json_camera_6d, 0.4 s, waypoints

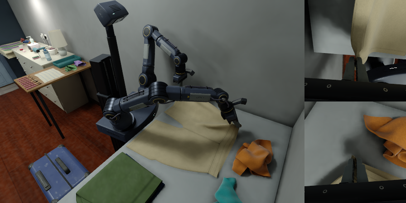R 477 130 917, 61 71 36, -21 58 -78, 5. L 202 -93 1199, 8 81 58, -65 48 -59, 4. Base. Camera 1600, -8 -81 -58
{"right": {"position": [0.477, 0.130, 0.917], "rotation": [0.767, -0.398, -0.503, -0.212, 0.583, -0.785], "gripper": 0.005}, "left": {"position": [0.202, -0.093, 1.199], "rotation": [0.758, 0.328, -0.563, -0.647, 0.484, -0.589], "gripper": 0.004}, "base": [0.000, 0.000, 0.000]}

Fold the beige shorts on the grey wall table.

{"right": {"position": [0.459, 0.121, 0.888], "rotation": [0.749, -0.420, -0.513, -0.213, 0.580, -0.786], "gripper": 0.007}, "left": {"position": [0.169, -0.112, 1.143], "rotation": [0.758, 0.331, -0.562, -0.648, 0.482, -0.590], "gripper": 0.000}, "base": [0.000, 0.000, 0.000]}
